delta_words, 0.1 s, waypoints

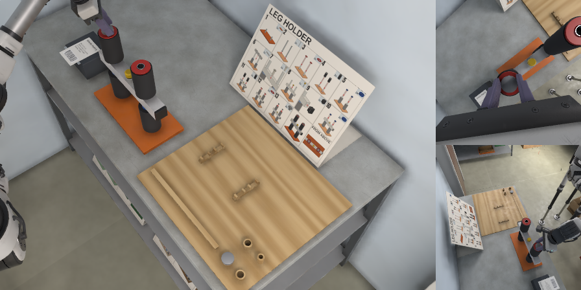R -306 953 1033, 33 94 8, 23 0 -97, 33. Camera 2039, 0 83 55, 100 0 0

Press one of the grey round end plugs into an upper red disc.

R right 0 tipaway 0 open 13
